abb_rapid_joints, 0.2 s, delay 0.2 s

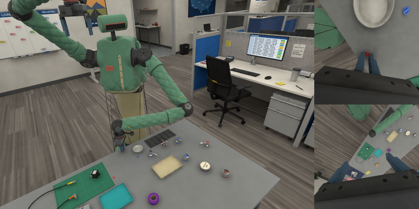R joints 140 22 -102 90 -45 98 -113, 642 34 804, 0 0 -100, 0 100 0, 110. L joints 43 40 -70 115 52 -93 -22, 601 115 12, 0 0 -100, 100 0 0, 13. Torso joints 785. Camera 1520 507 902, -87 -11 -49, -10 99 -6
T_ROB_R: MoveAbsJ [139.8,21.7,-102.2,90.3,-44.6,97.8,-113.3], vmax, fine, tool0;
T_ROB_R: g_MoveTo 110.0;
T_ROB_L: MoveAbsJ [42.6,40.1,-69.7,115.3,52.4,-92.8,-22.3], vmax, fine, tool0;
T_ROB_L: g_MoveTo 13.0;
Set_torso [785.5];

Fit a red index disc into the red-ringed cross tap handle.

T_ROB_R: MoveAbsJ [139.8,21.7,-102.1,90.4,-44.5,97.7,-113.3], vmax, fine, tool0;
T_ROB_L: MoveAbsJ [43.6,41.3,-68.5,117.7,54.2,-94.6,-21.7], vmax, fine, tool0;
T_ROB_L: g_MoveTo 11.1;
